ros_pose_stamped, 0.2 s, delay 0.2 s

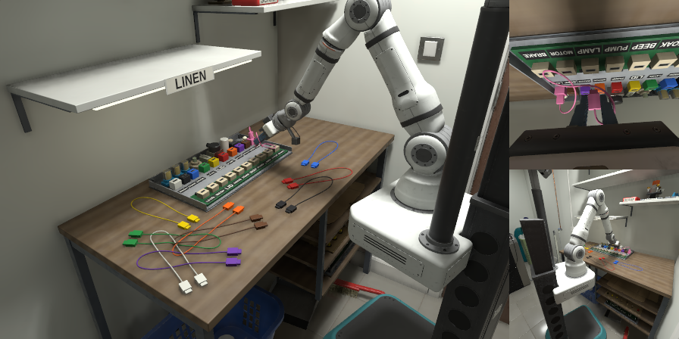R 636 140 100, 70 20 -68, -28 96 -1, 21. Base. Camera -374 918 651, 71 -53 -47, -61 -79 -4
pose: {position: {x: 0.6357, y: 0.1397, z: 0.0996}, orientation: {x: -0.130, y: 0.908, z: 0.052, w: 0.395}}
gripper: {position: 0.0206}
base: {forward: 0.0000, left: 0.0000, turn_left: 0.000}

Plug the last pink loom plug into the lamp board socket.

pose: {position: {x: 0.6248, y: 0.1335, z: 0.0850}, orientation: {x: -0.125, y: 0.915, z: 0.049, w: 0.380}}
gripper: {position: 0.0000}
